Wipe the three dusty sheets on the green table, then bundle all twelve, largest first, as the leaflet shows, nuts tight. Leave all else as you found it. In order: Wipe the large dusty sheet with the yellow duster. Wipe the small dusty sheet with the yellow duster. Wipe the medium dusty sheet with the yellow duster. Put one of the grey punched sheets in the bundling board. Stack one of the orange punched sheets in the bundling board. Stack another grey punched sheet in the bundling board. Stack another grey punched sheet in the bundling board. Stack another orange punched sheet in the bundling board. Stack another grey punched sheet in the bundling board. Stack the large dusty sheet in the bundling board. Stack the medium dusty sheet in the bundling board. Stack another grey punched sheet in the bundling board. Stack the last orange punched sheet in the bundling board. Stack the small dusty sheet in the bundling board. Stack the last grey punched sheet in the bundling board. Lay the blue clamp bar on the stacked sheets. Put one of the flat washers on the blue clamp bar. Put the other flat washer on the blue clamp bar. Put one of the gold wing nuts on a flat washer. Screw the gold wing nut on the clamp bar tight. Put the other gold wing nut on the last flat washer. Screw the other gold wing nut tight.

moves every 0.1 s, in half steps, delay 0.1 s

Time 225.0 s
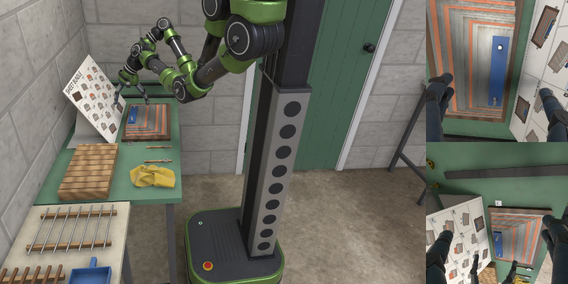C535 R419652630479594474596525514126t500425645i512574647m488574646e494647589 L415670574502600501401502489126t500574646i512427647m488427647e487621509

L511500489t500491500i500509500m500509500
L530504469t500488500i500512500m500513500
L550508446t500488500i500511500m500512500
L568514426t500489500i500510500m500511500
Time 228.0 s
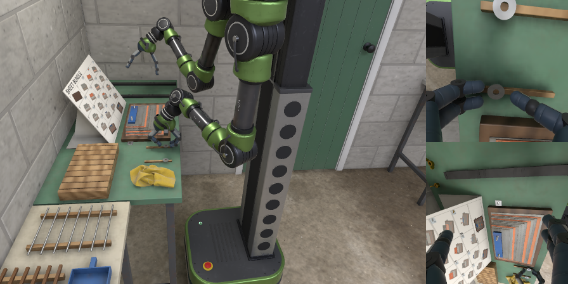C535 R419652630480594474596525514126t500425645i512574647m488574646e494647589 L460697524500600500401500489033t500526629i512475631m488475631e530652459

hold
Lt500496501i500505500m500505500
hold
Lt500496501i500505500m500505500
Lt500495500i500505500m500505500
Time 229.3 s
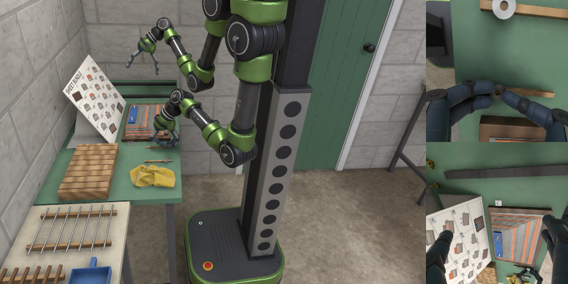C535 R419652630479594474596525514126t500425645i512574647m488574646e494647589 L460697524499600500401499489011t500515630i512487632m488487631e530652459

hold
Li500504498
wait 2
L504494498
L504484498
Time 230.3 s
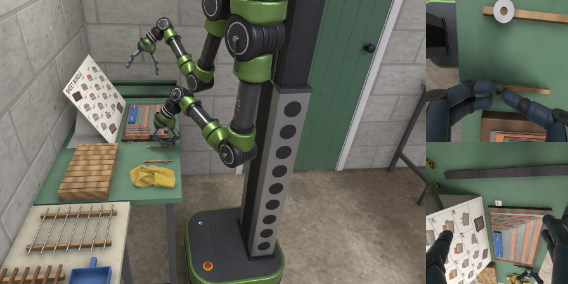C535 R419652630480594474596525514126t500425645i512574647m488574646e494647589 L460693524500600500401500489011t500516629i512487631m488487631e530652459

L445432545
L425446560
L414456571
L408460574
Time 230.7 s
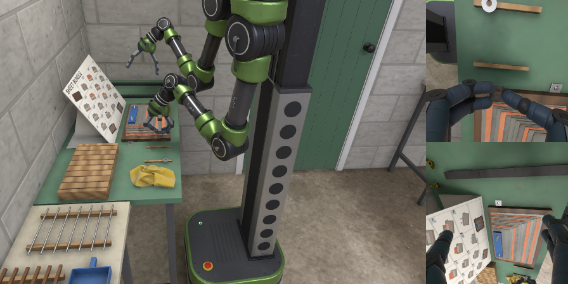C535 R419652630479594474596525514126t500425645i512574647m488574646e494647589 L452682531500600500401500489011t500516629i512487631m488487631e522651469

L408460574
L408460574
L410460576
L410460574
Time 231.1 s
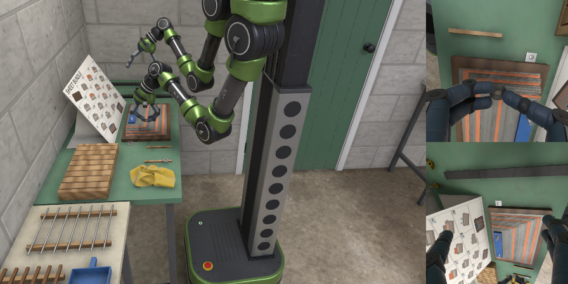C535 R419652630480594474596525514126t500425645i512574647m488574646e494647589 L436676544500600499401500489011t500516629i512488631m488487631e508645484

L415466569
L425476560
L451504540
L476526520
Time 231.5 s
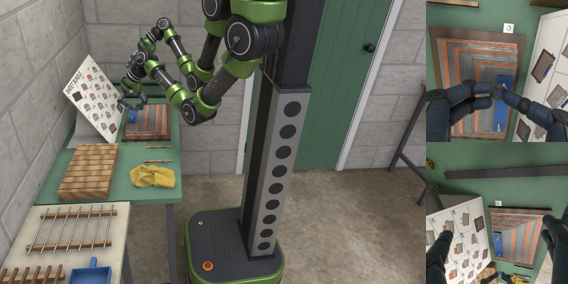C535 R419652630480594474596525514126t500425645i512574647m488574646e494647589 L420670557500600499401500489011t500516629i512488631m488487631e495634497

L494530504
hold
hold
hold
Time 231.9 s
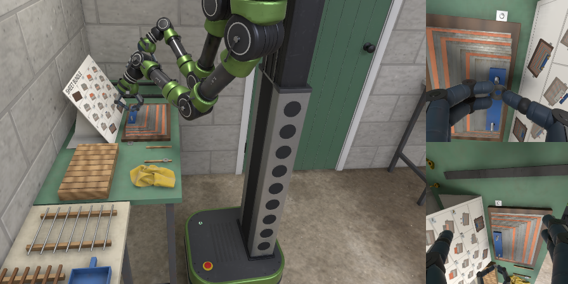C535 R419652630479594474596525514126t500425645i512574647m488574646e494647589 L417674559500600499401500489011t500516629i512488631m488487631e493632499

hold
L502512500
L504524502
L506532501
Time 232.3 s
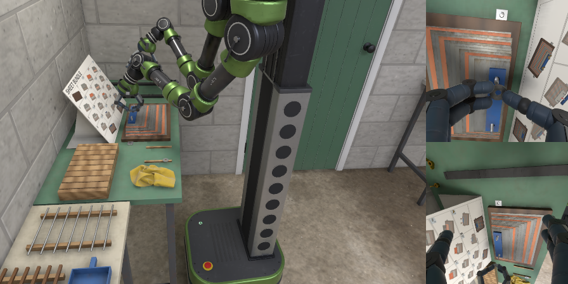C535 R419652630479594474596525514126t500425645i512574647m488574646e494647589 L417676559500600500401500489011t500516629i512488631m488487631e493632499

L506530501
L504526500
L502518500
L502514498
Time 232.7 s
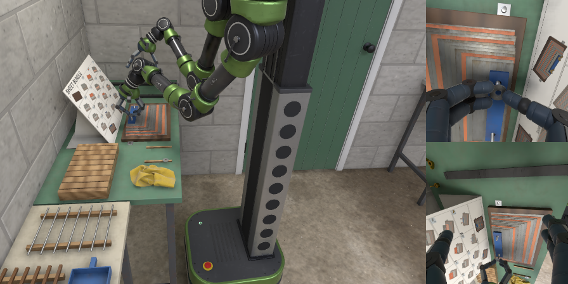C535 R419652630479594474596525514126t500425645i512574647m488574646e494647589 L417680560500600500401500489011t500516629i512488631m488487631e493633498

L502510498
L502512498
L502516498
L502518498t500498499m500503499
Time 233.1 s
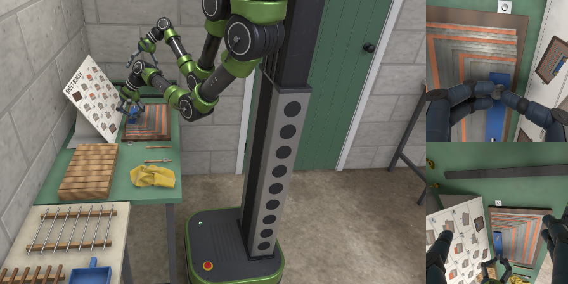C535 R419652630479594474596525514126t500425645i512574647m488574646e494647589 L418683560500600500401500489007t500513628i512489630m488488630e494633498

L502520498
Li500503499
L502510498
hold
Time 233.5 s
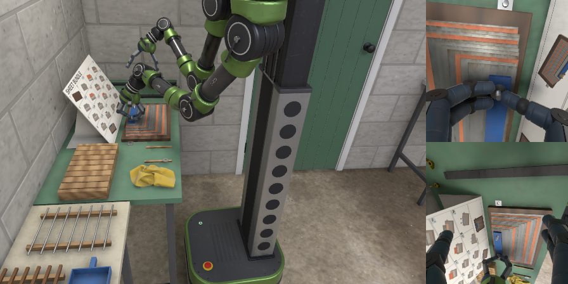C535 R419652630479594474596525514126t500425645i512574647m488574646e494647589 L418686560500600500401500489007t500513628i512489630m488489630e494633498

hold
hold
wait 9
R510504471502492500500t500509500i500491500m500490500 L502500498t500499500i500502499m500501499
R517512442506482498500t500513500i500488500m500487500 L502496498t500499500i500501500m500501500
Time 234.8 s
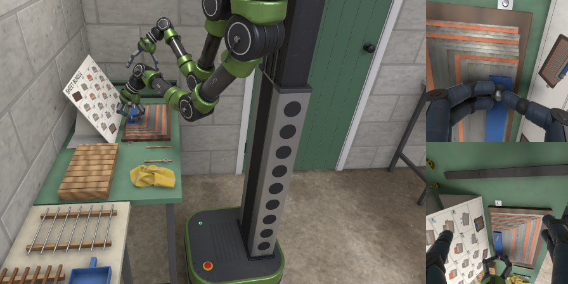C535 R419652630480594474596525514126t500425645i512574647m488573646e494647589 L418686560500600500401500489007t500513628i512489631m488489630e494633498

R527520409510472497500t500512500i500489500m500488500 L502480498t500502500i500498500m500498500
R533524389512464495500t500512500i500489500m500488500 L502462498t500503500i500497500m500497500
R538526378512460495500t500512500i500489500m500488500 L502440498t500504500i500495500m500495500
R540526376511460493500t500512500i500489500m500488500 L503428494t500508500i500491499m500491500
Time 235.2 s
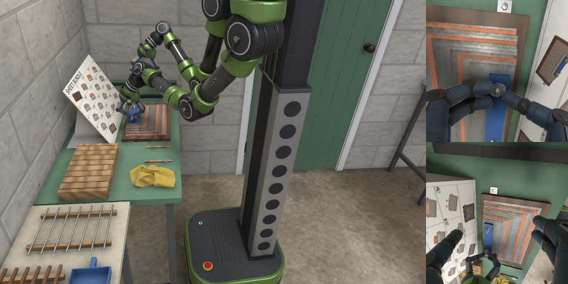C535 R423656615486596477593521531099t500441646i512558647m488557647e498650582 L417683560500600500401500489011t500515628i512487631m488487630e494633498

R540526376510460495500t500512500i500489500m500488498 L507418469500500502500t500509501i500490500m500490500
R540526376510460495500t500512495i500489497m500488493 L511416441i500492500
R542526376510458495500t500512490i500489493m500487488 L517420410500498504500t500504501
R544524376510458495500t500513485i500488487m500487487 L519428392502498504500
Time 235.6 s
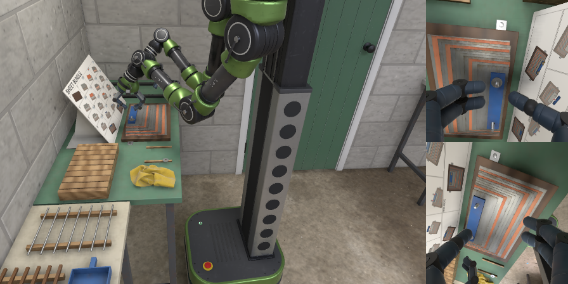C535 R429660597493598481585516551073t500455645i512546646m488543644e507652570 L418671556499600500401499489029t500523629i512477631m488478630e494634496

R544522376508458495500t500511488i500488486m500489490 L520434384502500506500
R544522376506458496500t500511493i500489490m500491495 L518436380t500501500
R544522376506460498500t500503498i500491496m500498499 L518438380500500504500
R546522378506460498500t500505499i500497499m500496500 L518440380500498504500
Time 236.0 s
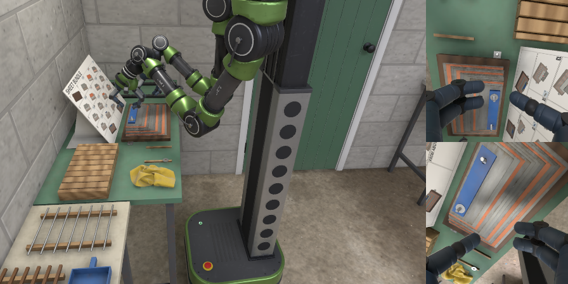C535 R437665573501599486567510573040t500471630i512529631m488527631e517652563 L421657534495600502401496488032t500525629i512476631m488476630e499641486

R546522378506460500500t500502499m500499499 L516446378500498506500
R546522378506460500500t500505498i500499499m500496499 L516450374500498506500
R546522376504460500500t500501500m500499500 L511466371500496506500
R546522376504458500500t500503499i500496499m500497499 L512486373
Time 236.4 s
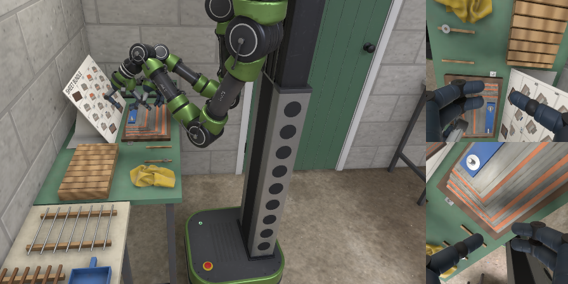C535 R444668555504600491550506586035t500474629i512527630m488525630e527652562 L423649516492600503401492488033t500525629i512476631m488476630e503645477

R546522376502458502500t500500501i500499500m500499500 L520520380500494498500
R546522376502460502500i500499501m500500501 L533544389498492494500
R546524378502460504500t500499501m500501501 L547546394495490490500
R546526378502460504500 L558530395495492488500
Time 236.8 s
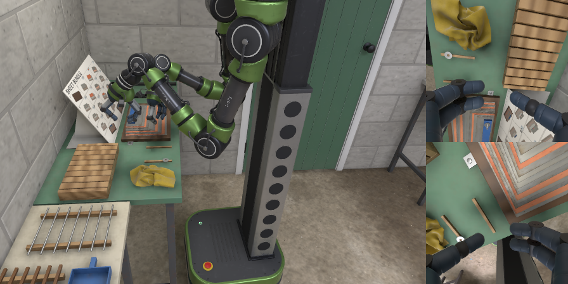C535 R452673531505600496525503597032t500475629i512525630m488524631e531651568 L427652493493600503402493484033t500525629i512476631m488476630e509649467

R546526378502460506500 L557512407495494488500
R544528378500462506500 L550504424495496490500
R541540384501464508500 L532500453
R536552399501468508500
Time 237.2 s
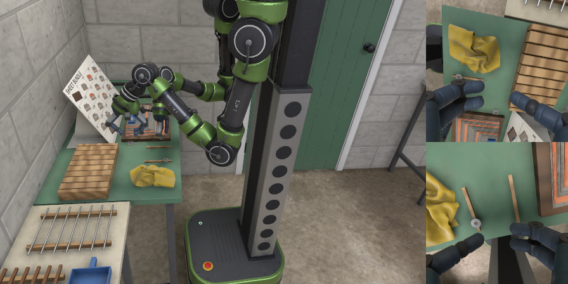C535 R459677513503600500504500600032t500475629i512525631m488524631e527651572 L435654479498600500402498480033t500525629i512476631m488476630e518651460

R526564432498478504500
R513566465498488502500
R505548488
hold
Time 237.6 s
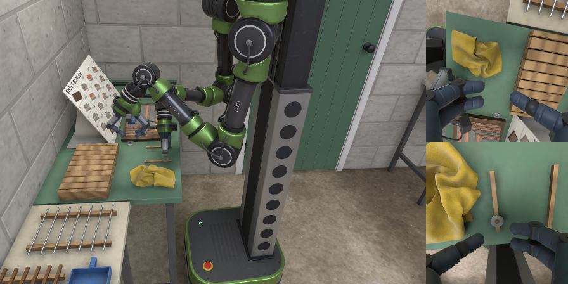C535 R464688499500600501488499599032t500475629i512525631m488524631e523652573 L437654476499600499402499480033t500525629i512476631m488476630e520652460

hold
R500502500
hold
hold
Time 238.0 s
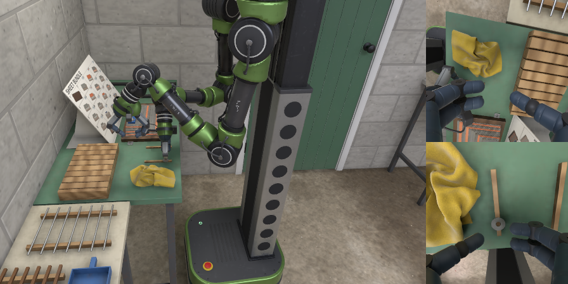C535 R464690499500600500488500599032t500475629i512525631m488524631e524652574 L437654476499600499402499480033t500525629i512476631m488476630e520652460

hold
hold
hold
R500500502
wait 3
R502516502t500499500m500501500
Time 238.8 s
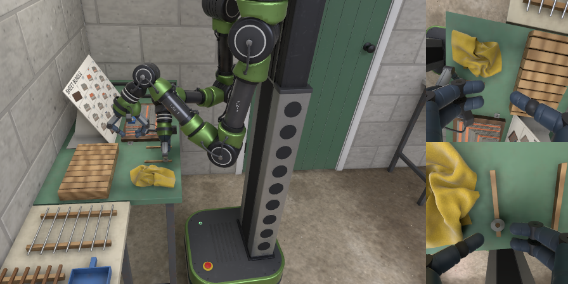C535 R463690499500600500488500599032t500475629i512525631m488524631e524652574 L437654476499600499402499480033t500525629i512476631m488476630e520652460

R502534502
R502542502
R502536502
R502522500
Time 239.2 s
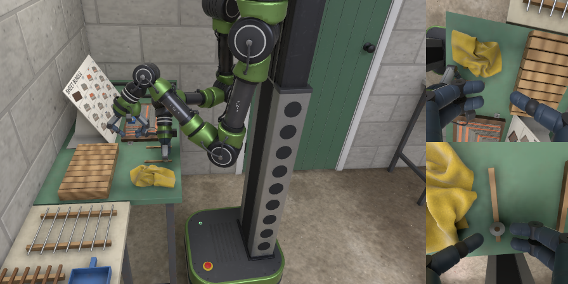C535 R463695499500600500488500599033t500474630i512525631m488525631e525651574 L437654476499600499402499480033t500525629i512476631m488476630e520652460

R502510500
hold
hold
hold
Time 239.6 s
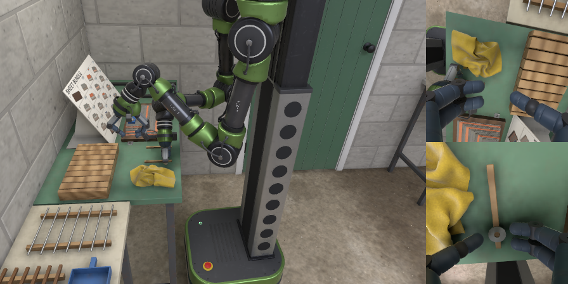C535 R463698499500600500488500599034t500474630i512525631m488525631e525651574 L437654476499600499402499480033t500525629i512476631m488476630e520652460

Rt500505500i500495500m500495500
hold
Rt500505500i500495500m500495500
Rt500505500i500495500m500495500
Rt500505500i500495500m500495500
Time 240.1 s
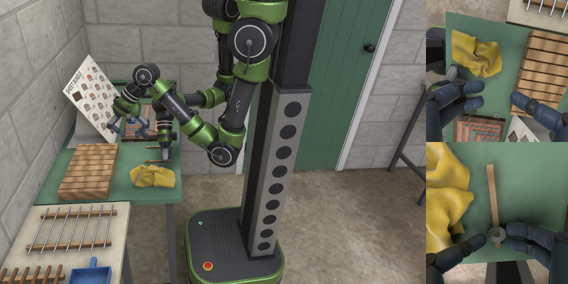C535 R463698499500600500488500599024t500479629i512520631m488520631e525651575 L437654476499600499402499480033t500525629i512476631m488476630e520652460

Rt500505500i500495500m500495500
Rt500505500i500495500m500495500
Rt500505500i500495500m500495500
Rt500499500i500500499m500495500
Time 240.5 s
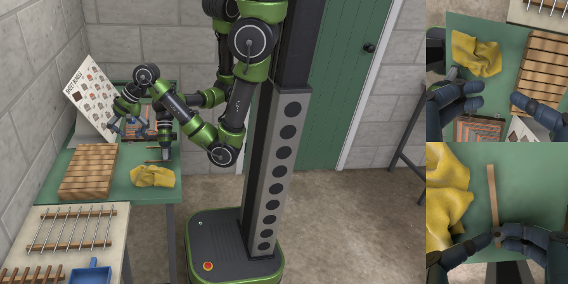C535 R463698499500600500488500599013t500485630i512515631m488514631e525651575 L437654476499600499402499480033t500525629i512476631m488476630e520652460

Rt500499500m500495500
Ri500501500m500494500 L500500500
Rm500495500
Rm500497500
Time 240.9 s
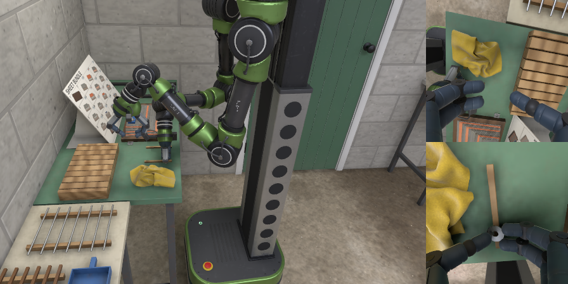C535 R463698499500600500488500599010t500484630i512515630m488509631e525651575 L437654476499600499402499480033t500525629i512476631m488476630e520652460

Rt500502499i500499499m500498498
Rt500504498i500497498m500497497
hold
hold
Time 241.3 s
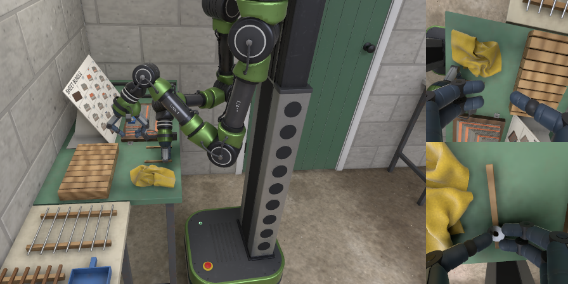C535 R463698500500600500488500599008t500486629i512514630m488509631e525651575 L437655476499600499402499480033t500525629i512476631m488476630e519651460

Ri500498500
hold
hold
R502490500
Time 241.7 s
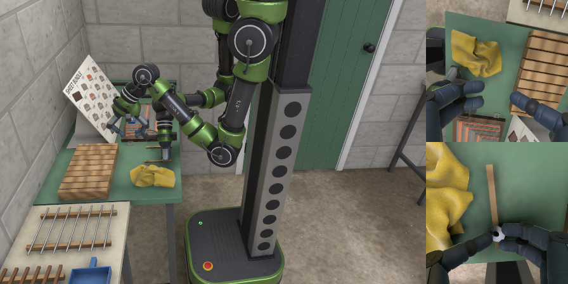C535 R463698500500600500488500599008t500486629i512514630m488509631e525651575 L437654476499600499402499480033t500525629i512476631m488476630e519651460

R502480500
R502466498
R498454502500502500500
R490440519500506500500i500497499m500499501
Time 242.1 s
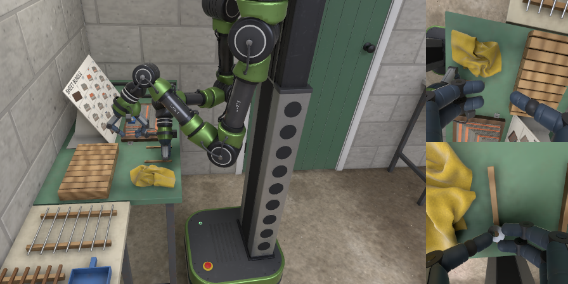C535 R463694499500600500488500599007t500486629i512514630m488507630e525651574 L437655476499600499402499480033t500525629i512476631m488476630e519651460

R477434542500512498500
R464444571500518500500
R451460592502522500500
R445474607502526500500
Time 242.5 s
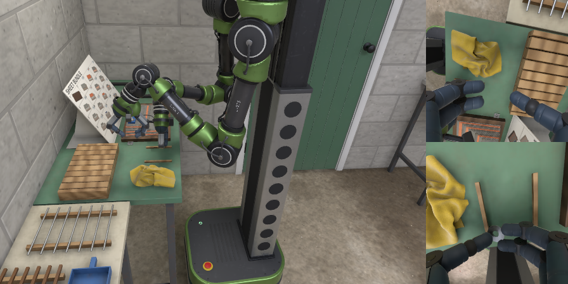C535 R459684507500600499496501600007t500486629i512514630m488507631e526651573 L437655476499600499402499480033t500525629i512476631m488476630e519651460

R441478611502528500500
R439478611502528500500
R439478611502528500500
R439478611502528502500
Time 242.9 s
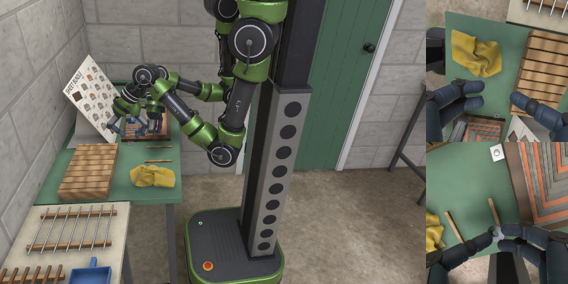C535 R449680526501600499512501599007t500486629i512514630m488507631e529651570 L437655476499600499402499480033t500525629i512476631m488476630e519651460

R439480613502528502500
R439480613502528502500
R439478611502528500500
R439478611502528500500
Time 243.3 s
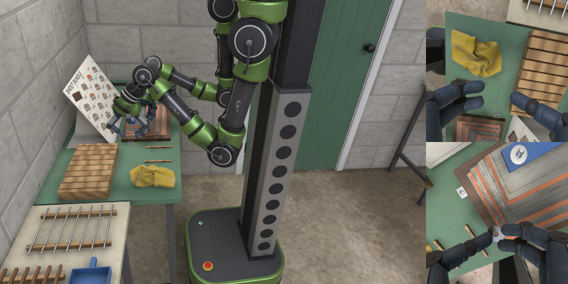C535 R439677543500600499526501596007t500486629i512514630m488507631e524652565 L437655476499600499402499480033t500525629i512476631m488476630e519651460

R439478611502528500500
R439478611504528500500t500504498
R439478613504528500500
R439478613502528502500
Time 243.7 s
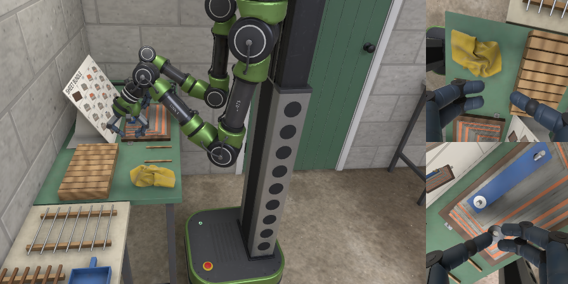C535 R427673564500600499544501590007t500486629i512514630m488507631e514652565 L437655476499600499402499480033t500525629i512476631m488476630e520651460

R439478611502528502500
R444484603502526500500
R451492590502522500500
R467514561502516500500
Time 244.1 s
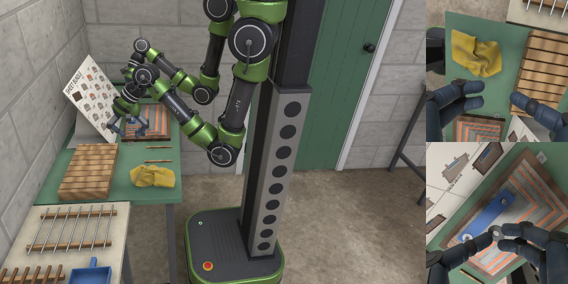C535 R417670583500600499558500582007t500486629i512514630m488507631e501651569 L437655476499600499402499480033t500525629i512476631m488476630e520651460

R485532531
R497530510
hold
hold
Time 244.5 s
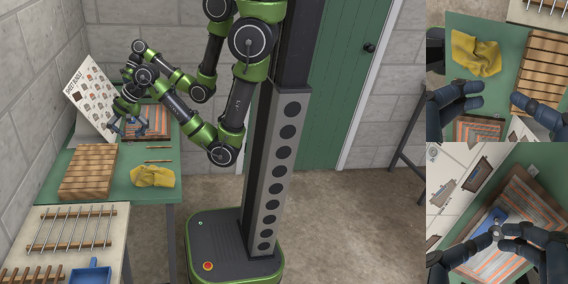C535 R414674589501600500562500578007t500486629i512514630m488507631e498651572 L437654476499600499402499480033t500525629i512476631m488476630e520652460

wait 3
R502498498
hold
hold
R502500498495500506500
R504502498489500513500
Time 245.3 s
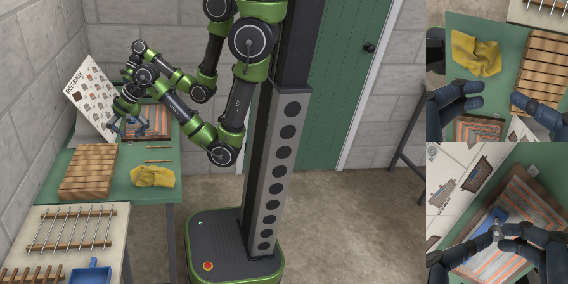C535 R414674589500600500562500578007t500486629i512514630m488507631e498651571 L437655476499600499402499480033t500525629i512476631m488476630e520651460

R506502500484500519500
R506504500482500524500
R506506500480500526500
R506506498478502526500
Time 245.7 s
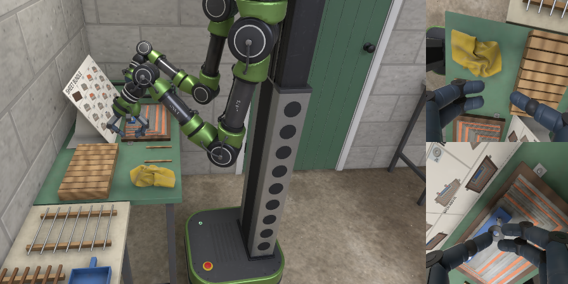C535 R414675589491599492561512578007t500486629i512514630m488507631e502652571 L437654476499600499402499480033t500525629i512476631m488476630e520651460

R506506498480502524500
R506504500486500519500
R504502500491500513500
hold
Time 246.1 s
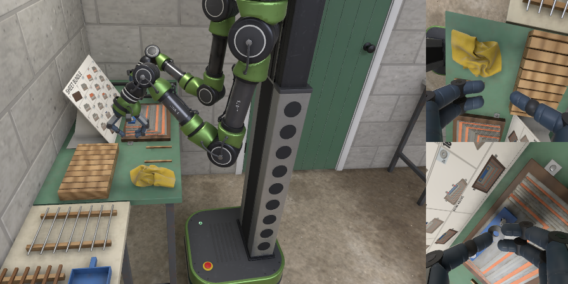C535 R414676589477595481559529575007t500486629i512514630m488507631e508652568 L437654476499600499402499480033t500525629i512476631m488476630e520651460

hold
hold
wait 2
R504500498
hold
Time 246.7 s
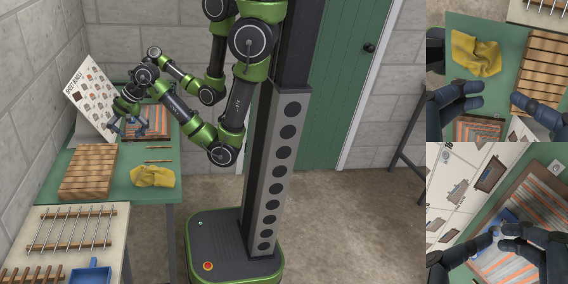C535 R414676589474594479558532575007t500486629i512514630m488507631e509652568 L437655476499600499402499480033t500525629i512476631m488476630e520651460

hold
hold
R502510500
R502522502
R502528502
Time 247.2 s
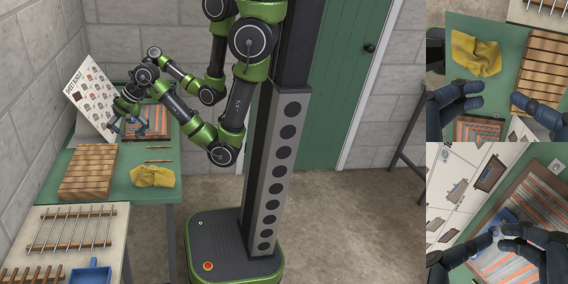C535 R414677588474594479558532575007t500486629i512514630m488507631e509652568 L437655476499600499402499480033t500525629i512476631m488476630e520651460

R500526502
R500518500
R502512500
R502510498
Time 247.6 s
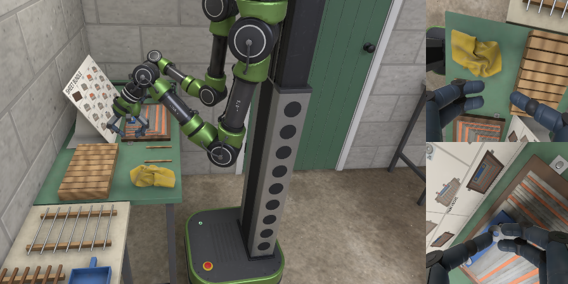C535 R414681589474594479558532575007t500486629i512514630m488507631e509652568 L437655476499600499402499480033t500525629i512476631m488476630e520651460

R502508498
R502508500
R502508500
R502510500
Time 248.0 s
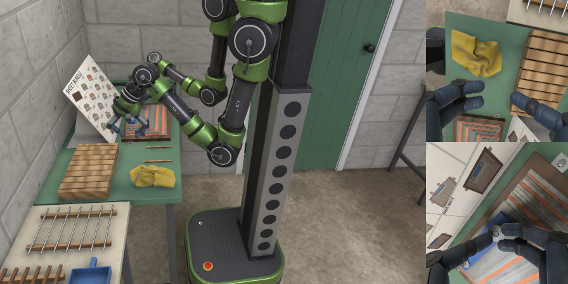C535 R414684589474594479558532575007t500486629i512514630m488507631e510652567 L437655476499600499402499480033t500525629i512476631m488476630e520651460

R502512498
hold
hold
R502500500
